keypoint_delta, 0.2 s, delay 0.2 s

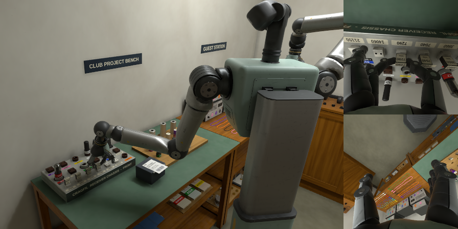R 657 345 1365, 0 100 0, -99 0 -14, 126, tips 0 -75 145, 23 74 147, 0 74 147, -23 74 147. L -350 751 1104, -21 96 19, -66 0 -75, 16, tips 0 18 142, 23 -78 145, 0 -16 144, -23 -78 145. Base. Camera 845, 1 38 92, 100 -4 0

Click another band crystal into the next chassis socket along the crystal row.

R495499501501499500501500499 L498496501514501510494501488t500474488i500500500m500541475r500500500 B500500500
